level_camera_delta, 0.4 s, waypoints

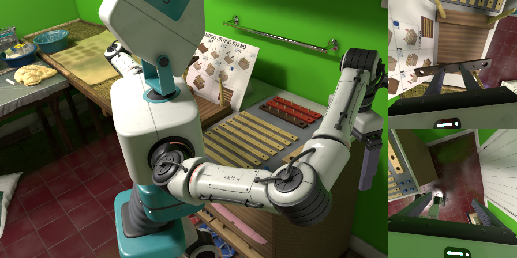R 283 604 671, 0 100 0, 24 0 -97, 128. L -151 695 1552, -4 100 8, -56 4 -83, 51. Base. Camera 923, -7 56 83, 99 13 0

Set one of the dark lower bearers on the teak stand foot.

R500500500 L416503543501531509490
